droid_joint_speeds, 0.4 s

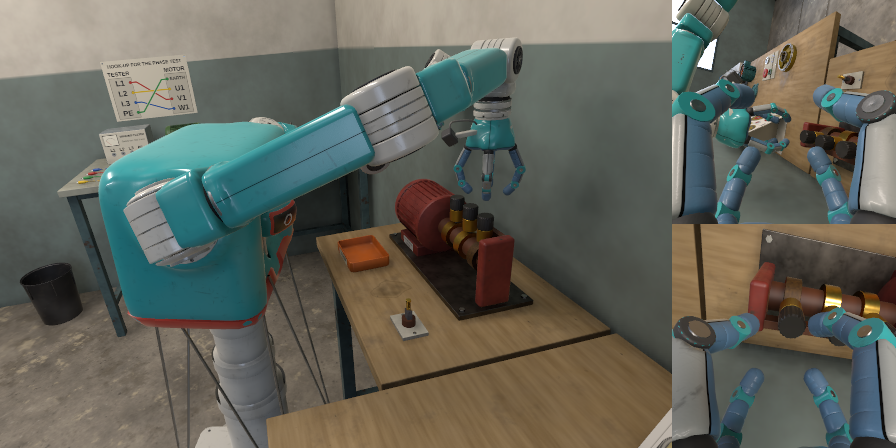R joints 115 28 -83 60 -68 95 164, 533 -43 241, 1 0 -100, 32 95 0, 51, tips 0 -33 123, 32 0 123, 0 32 123, -32 0 123. L joints 66 36 -1 85 -60 102 -149, 453 153 351, -28 -90 -33, -86 39 -34, 60, tips 0 37 123, 37 0 123, 0 -37 123, -37 0 123. Torso joints 339. Base. Camera 319 -767 505, -8 91 -40, 100 6 -8

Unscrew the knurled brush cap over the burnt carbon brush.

[-0.11, -0.04, -0.05, 0.09, -0.06, -0.15, 0.07, 0.87, 0.000, 0.045, -0.016, -0.061, 0.000, -0.024, 0.000, -0.061, -0.024, 0.061, 0.000, -0.024, 0.00, 0.00, 0.00, 0.00, 0.00, 0.00, 0.00, 0.53, 0.000, 0.000, 0.000, 0.000, 0.000, 0.000, 0.000, 0.000, 0.000, 0.000, 0.000, 0.000, 0.000, 0.000, 0.000, 0.000]
